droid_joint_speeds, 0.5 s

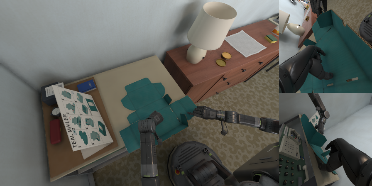R joints 17 28 -50 122 10 -23 -4, 402 52 839, 63 44 -64, 19 71 68, 38, tips 16 10 124, 15 83 125, 6 44 75, -10 40 66, -22 39 60. L joints 43 63 -41 98 95 -65 -66, 473 300 818, 22 5 -97, -15 99 1, 49, tips 15 -3 124, 15 -90 126, 6 -43 74, -10 -40 66, -21 -39 60. Torso joints 243. Base. Camera 308 523 1629, 43 -25 -87, -45 -89 4

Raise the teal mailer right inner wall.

[0.54, -0.18, -0.11, 0.07, 0.30, -0.51, 0.07, 0.61, -0.002, -0.001, 0.000, 0.000, 0.000, 0.000, 0.000, 0.000, 0.000, 0.000, 0.000, 0.000, 0.000, 0.000, 0.000, 0.00, 0.00, 0.00, 0.00, 0.00, 0.00, 0.00, 0.65, 0.000, 0.000, 0.000, -0.002, -0.001, 0.000, 0.000, 0.000, 0.000, 0.000, 0.000, 0.000, 0.000, 0.000, 0.000, 0.000, 0.000, 0.000, 0.000]
